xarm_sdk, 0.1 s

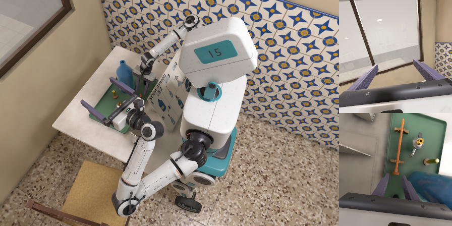R 483 -201 66, 14 18 -97, 99 -10 12, 46. L 444 200 612, 94 -33 -7, -33 -94 -4, 128. Base. Camera 46 629 1403, 14 -48 -87, -94 -34 4
right.set_servo_cartesian([483.4, -201.5, 65.8, 173.1, -11.1, 85.5])
right.set_gripper_position(307)
left.set_servo_cartesian([444.3, 200.0, 612.5, -148.6, -85.3, -50.7])
left.set_gripper_position(850)
base.move(0.0, 0.0, 0.0)

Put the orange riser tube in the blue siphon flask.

right.set_servo_cartesian([486.4, -198.2, 46.2, 172.8, -10.9, 85.5])
left.set_servo_cartesian([444.6, 200.0, 612.4, -148.7, -85.3, -50.5])
